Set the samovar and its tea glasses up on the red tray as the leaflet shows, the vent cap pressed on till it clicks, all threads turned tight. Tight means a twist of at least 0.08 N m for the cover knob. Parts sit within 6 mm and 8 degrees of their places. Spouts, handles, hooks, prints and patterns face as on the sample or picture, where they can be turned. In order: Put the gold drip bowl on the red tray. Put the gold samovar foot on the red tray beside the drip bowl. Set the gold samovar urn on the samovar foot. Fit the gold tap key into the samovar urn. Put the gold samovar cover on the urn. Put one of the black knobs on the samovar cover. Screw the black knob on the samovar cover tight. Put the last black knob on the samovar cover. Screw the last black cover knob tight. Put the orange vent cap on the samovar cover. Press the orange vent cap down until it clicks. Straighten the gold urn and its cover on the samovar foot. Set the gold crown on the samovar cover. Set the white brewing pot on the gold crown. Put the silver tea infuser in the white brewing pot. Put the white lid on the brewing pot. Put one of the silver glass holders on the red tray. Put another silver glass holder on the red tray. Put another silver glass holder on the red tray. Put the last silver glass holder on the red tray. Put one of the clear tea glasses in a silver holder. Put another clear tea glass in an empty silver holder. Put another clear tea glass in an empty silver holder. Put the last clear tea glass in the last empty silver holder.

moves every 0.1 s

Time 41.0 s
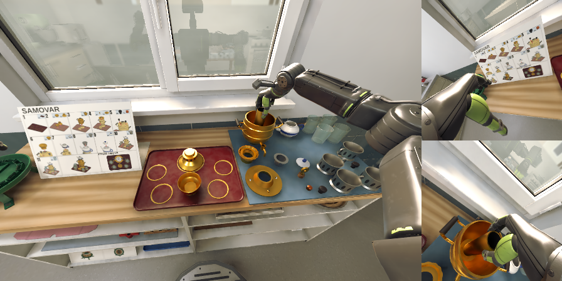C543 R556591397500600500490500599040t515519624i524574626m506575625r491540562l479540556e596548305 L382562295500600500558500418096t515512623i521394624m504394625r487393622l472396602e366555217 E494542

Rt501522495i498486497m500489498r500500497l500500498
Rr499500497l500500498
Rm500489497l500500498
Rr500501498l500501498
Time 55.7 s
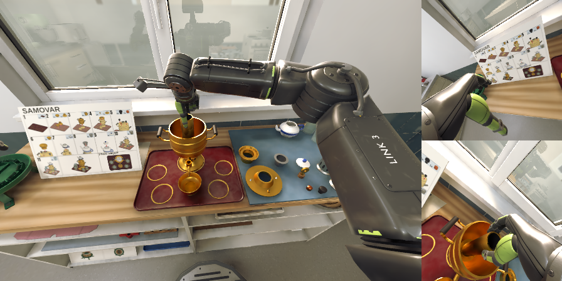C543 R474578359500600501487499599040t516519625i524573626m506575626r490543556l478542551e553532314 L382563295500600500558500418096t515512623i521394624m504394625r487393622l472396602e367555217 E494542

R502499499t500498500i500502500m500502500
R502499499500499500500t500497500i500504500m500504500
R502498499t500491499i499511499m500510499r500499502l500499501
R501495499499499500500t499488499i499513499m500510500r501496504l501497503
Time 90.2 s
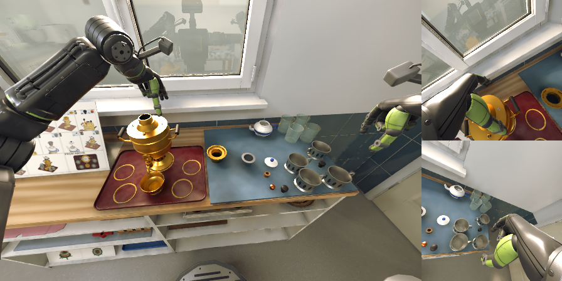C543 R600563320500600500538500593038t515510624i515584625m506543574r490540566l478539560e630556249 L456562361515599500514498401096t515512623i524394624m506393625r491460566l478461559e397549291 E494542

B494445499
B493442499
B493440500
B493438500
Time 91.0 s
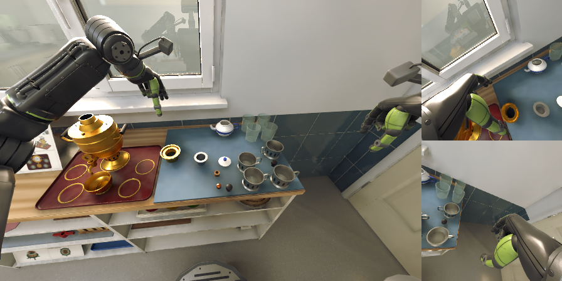C543 R600563320500600500538500593038t515510624i515584625m506543574r490540566l478539560e629556249 L456562361514599500514498401096t515512623i524394624m506393625r491460566l478461559e396549291 E494542

B492433499
B492433499
B492433499
B492434500
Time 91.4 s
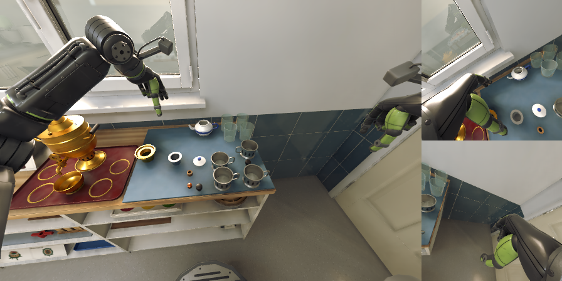C543 R600563320500600500538500593038t515510624i515584625m506543574r490540566l478539560e629556249 L456562361514599500514498401096t515512623i524394624m506393625r491460566l478461559e396549291 E494542

B492435500
B493437499
B493439499
B493440499
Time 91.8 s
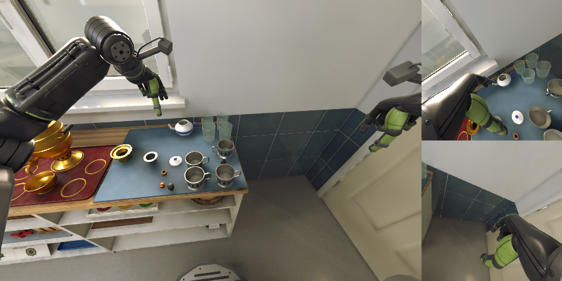C543 R599563320500600500538500593038t515510624i515584625m506543574r490540566l478539560e629556249 L455562361514599500514498401096t515512623i524394624m506393625r491460566l478461559e396549291 E494542

B493443500
B494446499
B494450499
L498499499 B494452499
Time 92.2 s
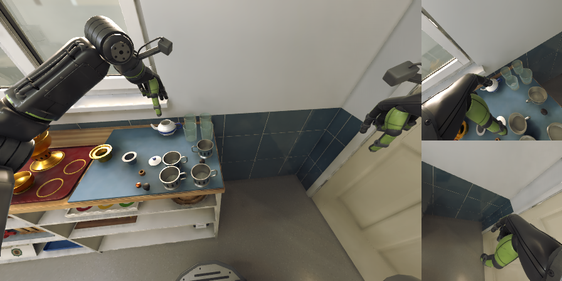C543 R599563320500600500538500593038t515510624i515584625m506543574r490540566l478539560e632556249 L455562361514599500514498401096t515512623i524394624m506393625r491460566l478461559e399549291 E494542

B495456500
B496460500
B496463500
B496467500
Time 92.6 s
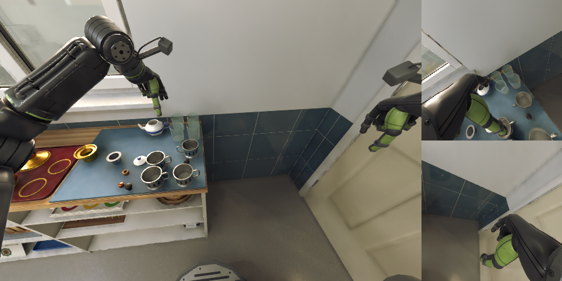C543 R599563320500600500538500593038t515510624i515584625m506543574r490540566l478539560e630556249 L455562361514599500514498401096t515512623i524394624m506393625r491460566l478461559e398549291 E494542

B496472500
B497477500
B498482500
B499487499
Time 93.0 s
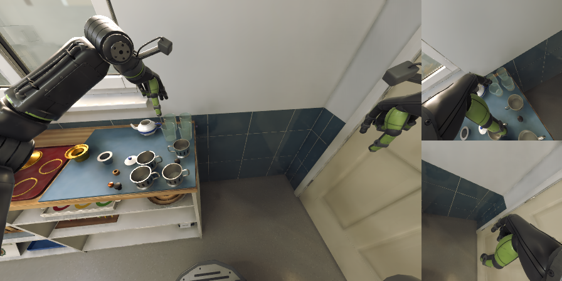C543 R599563320500600500538500593038t515510624i515584625m506543574r490540566l478539560e631556249 L455562361514599500514498401096t515512623i524394624m506393625r491460566l478461559e398549291 E494542

B499491499
hold
hold
hold
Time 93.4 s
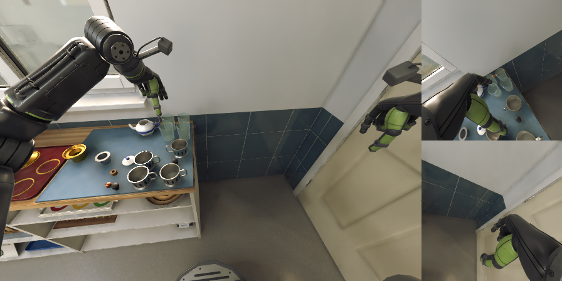C543 R599563320500600500538500593038t515510624i515584625m506543574r490540566l478539560e632556249 L455562361515599500514498401096t515512623i524394624m506393625r491460566l478461559e399549291 E494542

hold
hold
hold
hold
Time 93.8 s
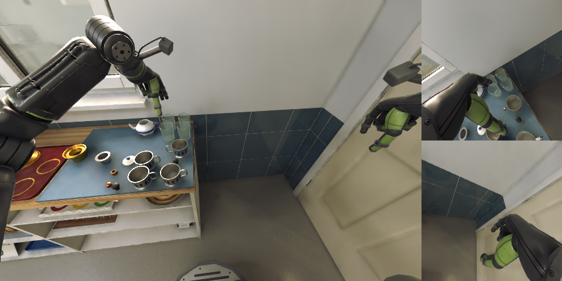C543 R600563320500600500538500593038t515510624i515584625m506543574r490540566l478539560e632556249 L456562361514599500514498401096t515512623i524394624m506393625r491460566l478461559e400549291 E494542

hold
hold
hold
hold
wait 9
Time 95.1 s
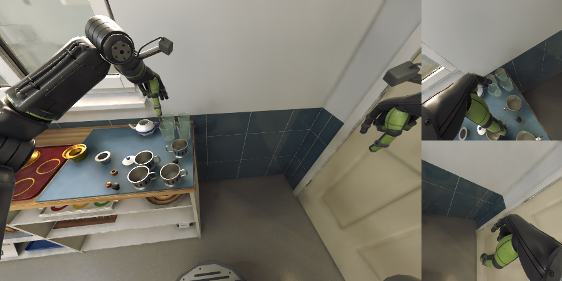C543 R600563320500600500538500593038t515510624i515584625m506543574r490540566l478539560e632556249 L456562361515599500514498401096t515512623i524394624m506393625r491460566l478461559e400549291 E494542

L500509498500498500500t500483501i500515501m500512500
L500521496500494501500
L500532494500487502500t500486501i500512500m500512500
L500537494500481503500t500487500i500511500m500512500
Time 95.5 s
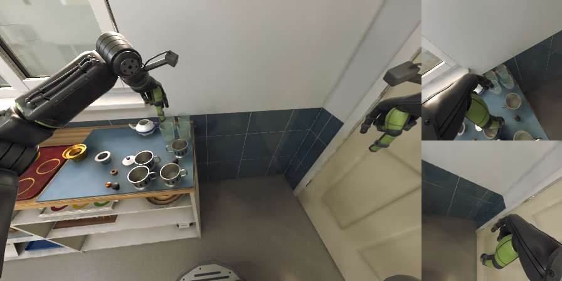C543 R600563320500600500538500593038t515510624i515584625m506543574r490540566l478539560e632556249 L456570360513599502523499403074t515496624i524409625m506406625r491460566l478461559e399553291 E494542

L501540494499479504500t500486500i500512500m500512500
L502540494499479504500i500512500m500512500
L501540493499478503500t500496500i500505500m500511500e513512508
L500540493498478503500t500498500i500504500m500505500
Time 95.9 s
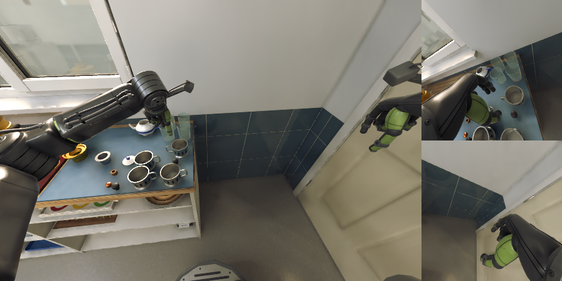C543 R600563320500600500538500593038t515510624i515584625m506543574r490540566l478539560e632556249 L457588358507600504553499415046t515483624i524423626m506421625r491460566l478461559e403559294 E494542

L500540494498478503500t500501500i500501500m501500500
R499498499 L501541494498478503500t500495499i500504499m500501499r500500499e519509509
L501541494498478503500t500501500i500501500m500501500r499500500e519500509
L501539495498479503500t500496500i500503500m500503500e520497509
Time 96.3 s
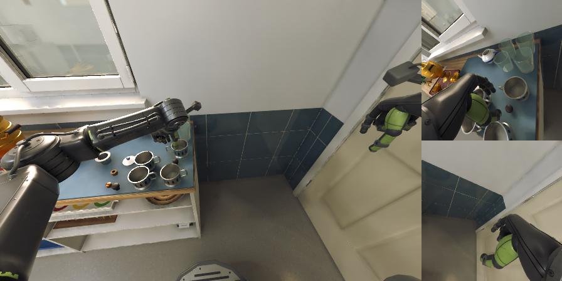C543 R600563320500600500538500593038t515510624i515584625m506543574r490540566l478539560e632556249 L457606356502600502578500437042t515481624i524426625m506423625r490460565l478461559e411563298 E494542

L500536495498486502500t500501500i500499500m500499500r500500501e516501507
L500527497499493500500i500499500m500501500e508504503
L499516498e502507500
hold
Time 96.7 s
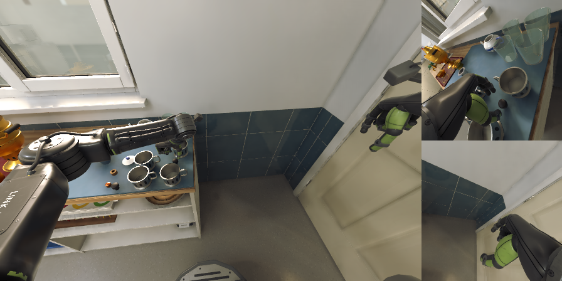C543 R599563320500600500538500593038t515510624i515584625m506543574r490540566l478539560e632556249 L457619355500600500586500449042t515482624i524425625m506424625r490460566l478461559e415564300 E494542

hold
hold
hold
hold
hold
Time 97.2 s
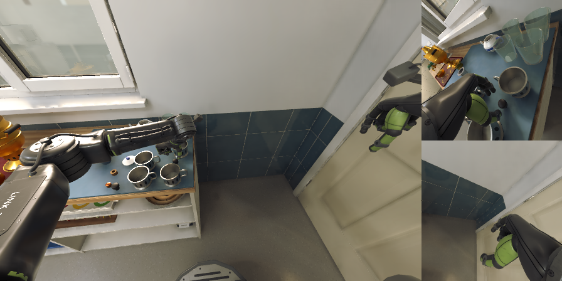C543 R600563320500600500538500593038t515510624i515584625m506543574r490540566l478539560e632556249 L457619355500600500586500448042t515482624i524425625m506425625r490460566l478461559e415565300 E494542

L501506500t500489500i500512500m500511500
L502514500501500500500
L501519500t500489500i500511500m500511500
L500519499t500498500m500505500
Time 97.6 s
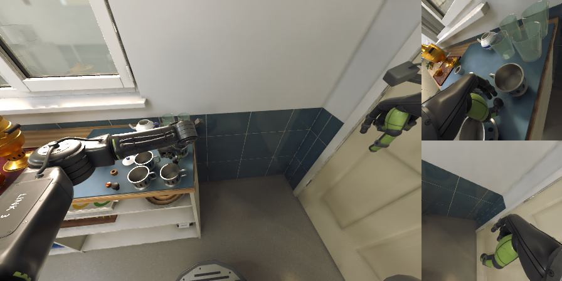C543 R600563320500600500538500593038t515510624i515584625m506543574r490540566l478539560e632556249 L458625355500600500586500449018t515470624i524437626m506437625r490460566l478461559e416568300 E494542

L500515499t500498500
L499511499t500501500i500501500
L499506499t500494499i499504499m500503499r500500499l501500499
Lt501492498r500500497l501500498
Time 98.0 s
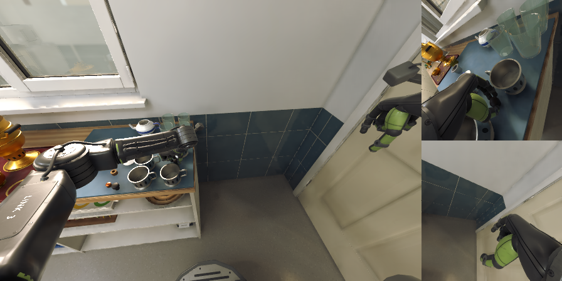C543 R599563320500600500538500593038t515510624i515584625m506543574r490540566l478539560e632556249 L458629355500600501586500449019t515472624i524439626m506438625r490460566l479461559e416571299 E494542

Lt501490498i499505499m500505499l501500497
Lt501489497i499505498m500505498r500500497
Lt501488497i499506498m500506498r500500497l500500498
Lt501487497r500500497l500500498
Lt501488497r500500497l500500498
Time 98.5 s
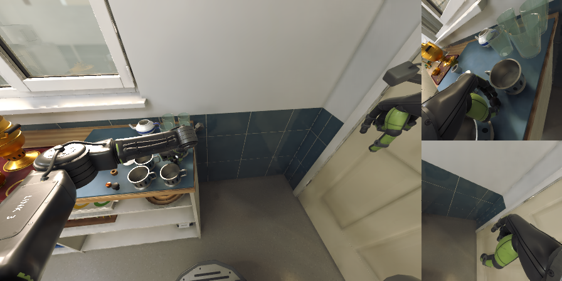C543 R599563320500600500538500593038t515510624i515584625m506543574r490540566l478539560e632556249 L458629355500600501586500449018t515471624i524439625m506438625r490460561l479461555e416571299 E494542

Lr500500497l501499498
Lt501489497l500499498
Li499505499r500499498l500499498
L499499499
L500490499m499505498r499499499l500499499
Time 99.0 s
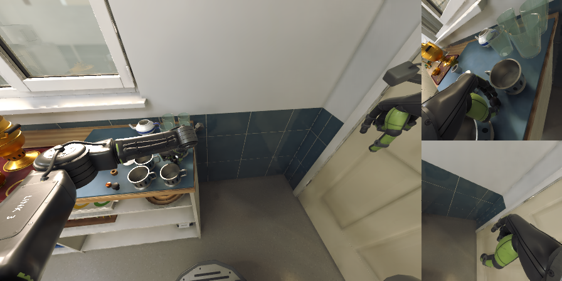C543 R599563320500600500538500593038t515510624i515584625m506543574r490540566l478539560e632556249 L458629355500600501586500449018t515471624i524439626m507438625r491459558l479459552e416571299 E494542

L500478499t501490497r499499499l500499499
L499463499t501491498m500505498e498480502
L499455499r500499499e499468503
L499457500r500499499e500463503
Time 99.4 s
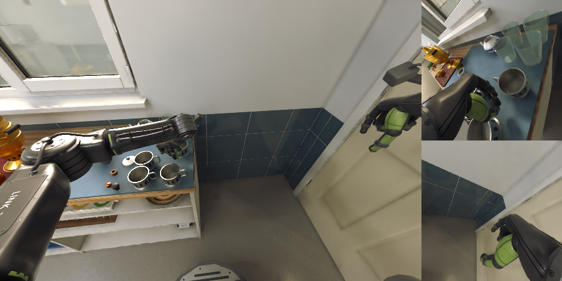C543 R600563320500600500538500593038t515510624i515584625m506543574r490540566l478539560e632556249 L458616355500600501586500448018t515472624i524439626m506438625r490458557l478458551e415562300 E494542

L499468499i499504499e502465501
L499481499r500499499e501479500
Le501494500
hold
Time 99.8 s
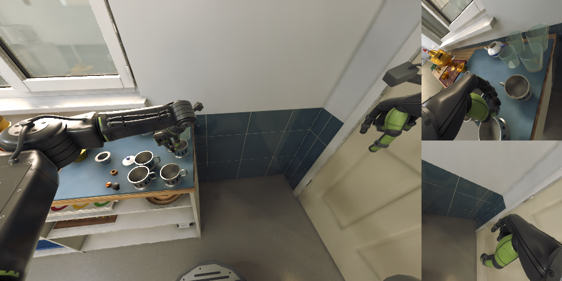C543 R599563320500600500538500593038t515510624i515584625m506543574r490540566l478539560e632556249 L458607355500600501586500448018t515472624i524439626m506438625r490457556l478458551e415553300 E494542

Lt501492498m500504498
hold
Lr500500501
Lt500491498 B500502500
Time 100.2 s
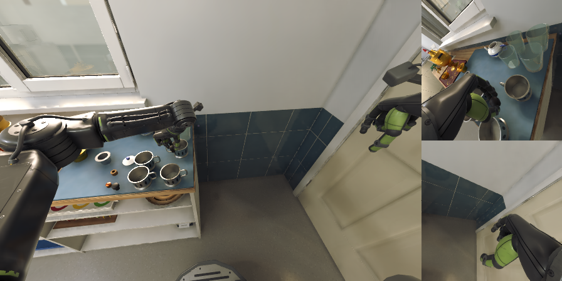C543 R600563320500600500538500593038t515510624i515584625m506543574r490540566l478539560e632556249 L458607355500600501586500448019t515472624i524439626m507438625r490457556l478458551e415553300 E494542

B501508500
B503516500
B505524500
B507532500
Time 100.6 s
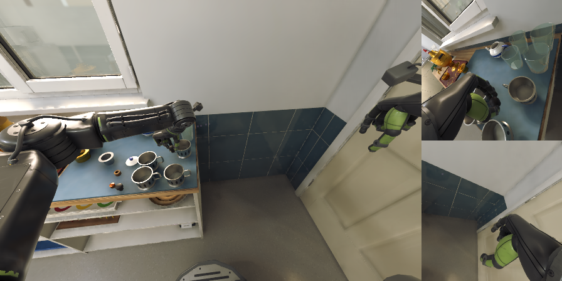C543 R599563320500600500538500593038t515510624i515584625m506543574r490540566l478539560e631556249 L457607355500600501586500448019t515472624i524439626m507438625r490457557l478458551e414553300 E494542

B508540500
B509547501
B510552501
B511557500
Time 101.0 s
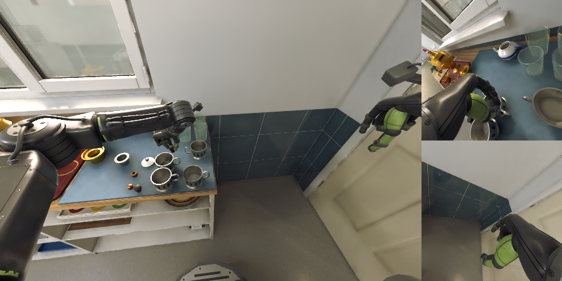C543 R599563320500600500538500593038t515510624i515584625m506543574r490540566l478539560e632556249 L457607355500600501586500448019t515472624i524439626m507438625r490457557l478458551e415553300 E494542

B512563500
B513566501
B513568501
B513569500
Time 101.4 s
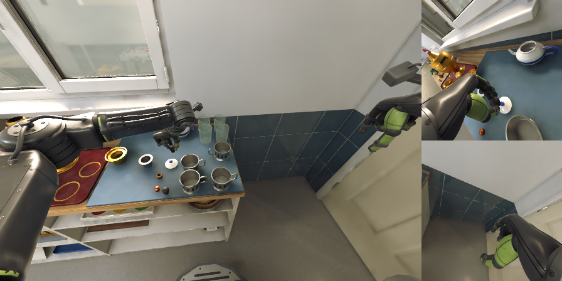C543 R599563320500600500538500593038t515510624i515584625m506543574r490540566l478539560e632556249 L458607355500600501586500448019t515472624i524439626m507438625r490457557l478458551e415553300 E494542

B513570500
B514569501
B513568501
B513564500
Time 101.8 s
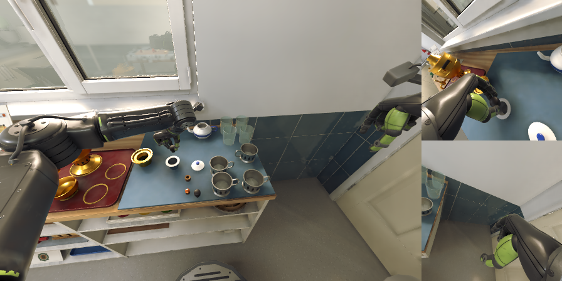C543 R600563320500600500538500593038t515510624i515584625m506543574r490540566l478539560e633556249 L458607355500600501586500448019t515472624i524439626m507438625r490457557l478458551e416553300 E494542

B512561500
B511557500
B509551501
B508544501
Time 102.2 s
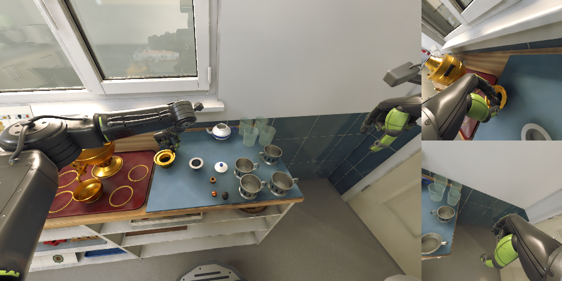C543 R600563320500600500538500593038t515510624i515584625m506543574r490540566l478539560e633556248 L458607355501600501586500448019t515472624i524439626m507438625r490457557l478458551e416553300 E494542

B507537500
B506530500
B505522500
B503513500
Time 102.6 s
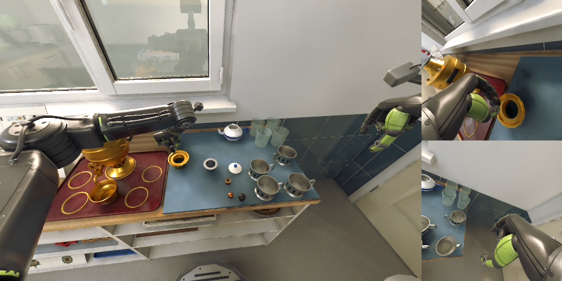C543 R600563320500600500538500593038t515510624i515584625m506543574r490540566l478539560e633556248 L458607355501600501586500448019t515472624i524439626m507438625r490457557l478458551e416553300 E494542

B501505500
hold
hold
hold
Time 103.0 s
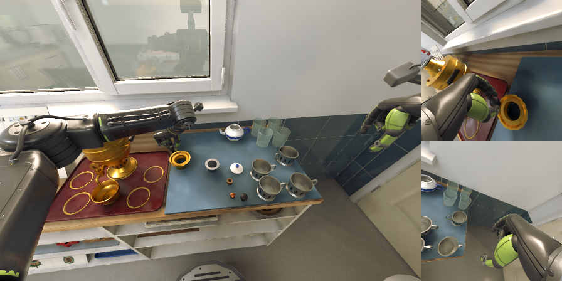C543 R600563320500600500538500593038t515510624i515584625m506543574r490540566l478539560e632556248 L458607355500600501586500448019t515472624i524439626m507438625r490457557l478458551e415553300 E494542

hold
hold
L497488499e500488499
L494475498e496477496
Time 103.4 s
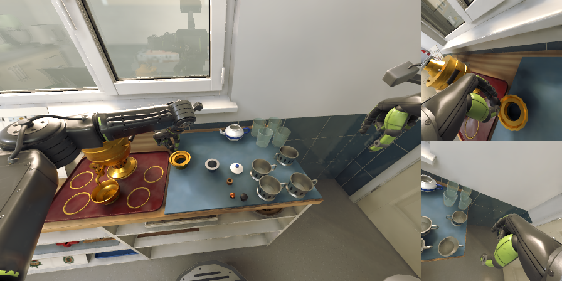C543 R599563320500600500538500593038t515510624i515584625m506543574r490540566l478539560e632556249 L458606355500600500586500448019t515472624i524439626m507438625r490457557l478458551e415551300 E494542

L481465497e486474491
L466463496500501500500
L455462496
L450463495
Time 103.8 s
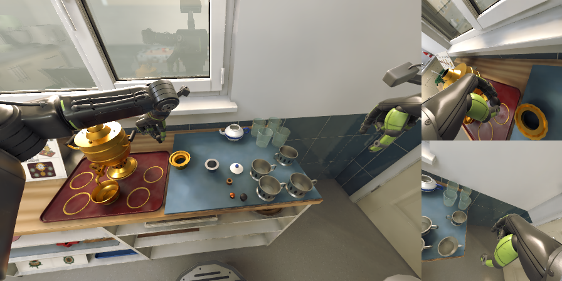C543 R599563320500600500538500593038t515510624i515584625m506543574r490540566l478539560e632556249 L445591354500600501585500448019t515472624i524439626m507438625r490457557l478458551e405542294 E494542

L449463495500501500500
L450464496e471485474
L449465496500501500500e474486474
L448465495499501500500e476490474
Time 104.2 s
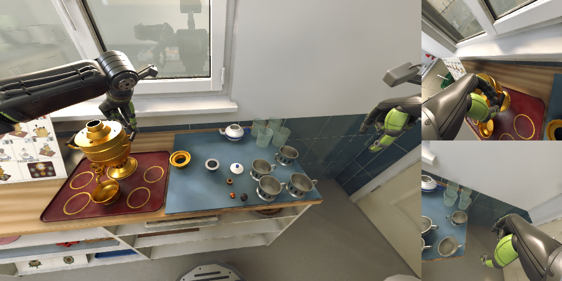C543 R600563320500600500538500593038t515510624i515584625m506543574r490540566l478539560e632556249 L424575352501600501584500446019t515472624i524439626m507438625r490457557l478458551e392536282 E494542

L447466494500501501500e478493475
L445469494500501501500e480494475
L444474495500501500500e482497476
L443482495500501500500e482503477
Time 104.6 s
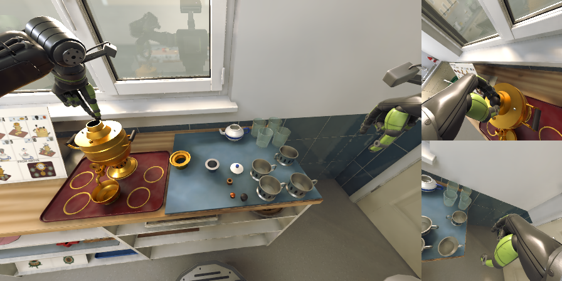C543 R600563320500600500538500593038t515510624i515584625m506543574r490540566l478539560e633556249 L401562350501600500584500445019t515472624i524439626m507438625r490457557l478458551e384534271 E494542

L449502495e482510479
L456521495500501500500e483514481
L474530497
R500499499 L490526498
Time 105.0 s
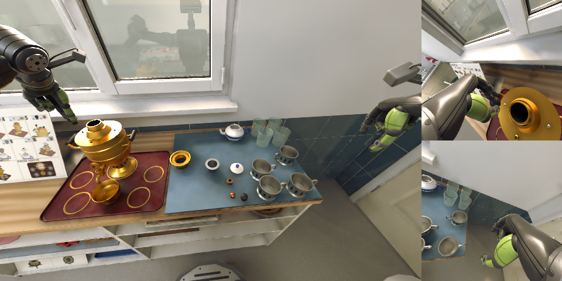C543 R600563320500600500538500593038t515510624i515584625m506543574r490540566l478539560e633556249 L383568348501600500583499444019t515471624i524439626m507438625r490457557l478458551e378539264 E494542

L499515499
hold
hold
L500499499
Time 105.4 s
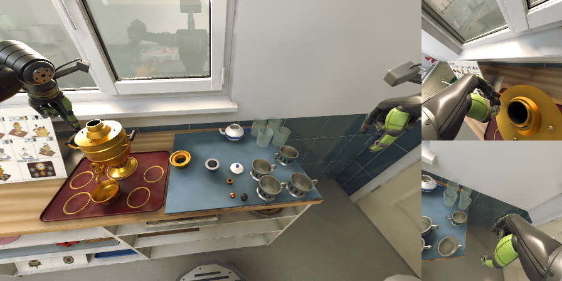C543 R600563320500600500538500593038t515510624i515584625m506543574r490540566l478539560e633556249 L382572348501600500583500444019t515472624i524439626m507438625r490457557l478458551e377540263 E494542

hold
hold
L500500500
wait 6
L501500500
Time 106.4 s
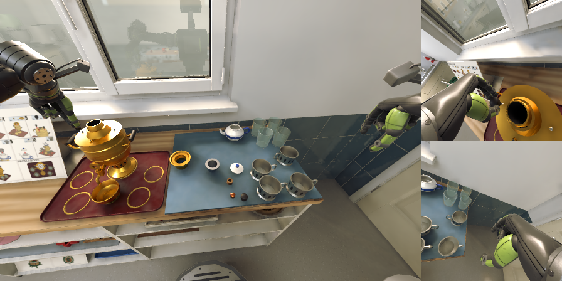C543 R600563320500600500538500593038t515510624i515584625m506543574r490540566l478539560e633556249 L383572348501600500583499444019t515472624i524439626m507438625r490457557l478458551e377540263 E494542

L502501501
L502503501500500501500
L501504500
L501504499
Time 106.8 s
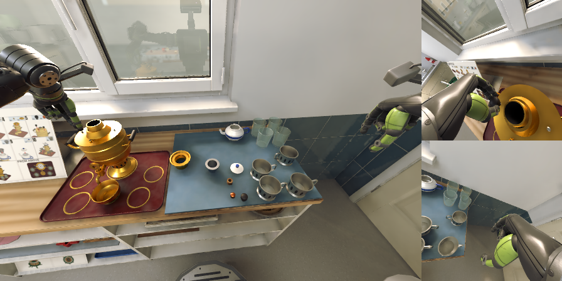C543 R600563320500600500538500593038t515510624i515584625m506543574r490540566l478539560e633556249 L383574348500600500583500444019t515472624i524439626m507438625r490457557l478458551e377541264 E494542

L500503499
L499504499
L499504499
L500504499
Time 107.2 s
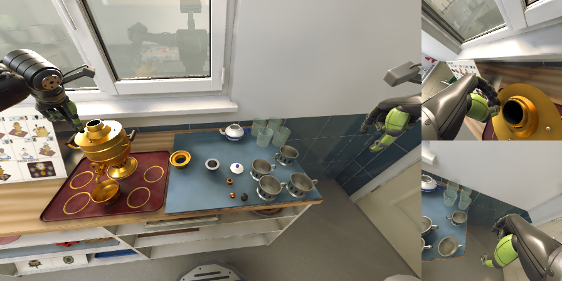C543 R600563320500600500538500593038t515510624i515584625m506543574r490540566l478539560e633556249 L383576349500600500583500444019t515472624i524439626m507438625r490457557l478458551e377542264 E494542

L500504499
L500503499
L500499499
hold
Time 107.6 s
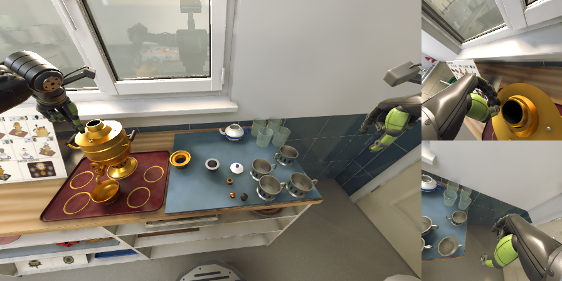C543 R600563320500600500538500593038t515510624i515584625m506543574r490540566l478539560e633556249 L383576349500600500583500444018t515471624i524439626m507438625r490457557l478458551e376542264 E494542

hold
hold
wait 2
L500500500500513500500t502491498i500504498m499504499r500500499
L500500500500526499500t501493499i500504499m499503500
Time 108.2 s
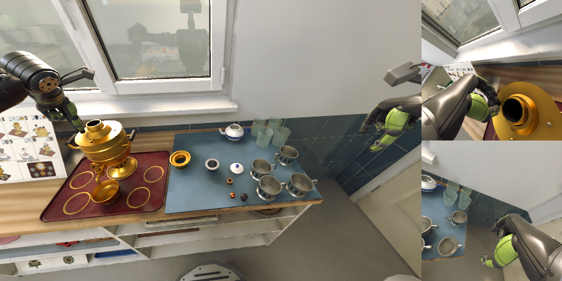C543 R600563320500600500538500593038t515510624i515584625m506543574r490540566l478539560e633556249 L383576349500600500575500434018t515471624i524439625m506438625r490457556l478458551e376542262 E494542

L500500500501534499500i500503499r500500501l500500501
L500500500501537499500t500494498l500501502
L500500500500541500500t500495498m501502499r500501502
L500500500500542500500t500496499i499502499r500501502l501501502
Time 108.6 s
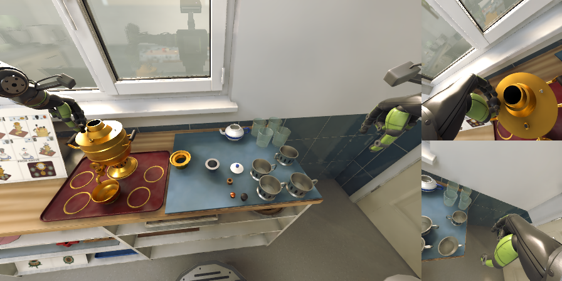C543 R600563320500600500538500593038t515510624i515584625m506543574r490540566l478539560e633556249 L384577349500600500527500404019t516472624i524439625m506438625r490458558l478459553e372547255 E494542

L500500500500541500500r500501503l501501502e497504494
L500500500500539500500t500492498i499503499r500500502
L500500500501536500500t500490498m500503499r500500499l500499500
L501500500501531500500i500504499r500499498l500499498
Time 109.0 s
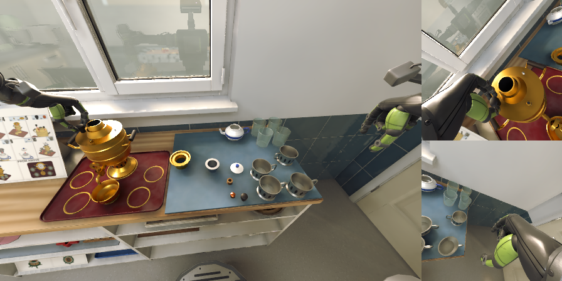C543 R600563320500600500538500593038t515510624i515584625m506543574r490540566l478539560e633556249 L384576349500600500473500404018t516472624i524439625m506438625r490458559l478459554e371548254 E494542

L500500500500519500500r500499498
Lt499492498r499499498
hold
L500500499t499493498i499503499
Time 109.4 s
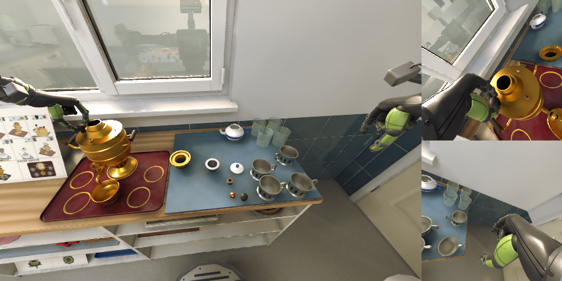C543 R600563320500600500538500593038t515510624i515584625m506543574r490540566l478539560e633556249 L384576349500600500462500407018t516472624i524439625m506438625r490457557l478459552e372549256 E494542

hold
Lr500501501
hold
Lt500492498
Lt500491498r500499499
Li499504499
hold
Lt500492498l500499499
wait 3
L499500497500499500500t500496499i500502499m500502499
L498501495500498500500t500501500i500501500m500501500
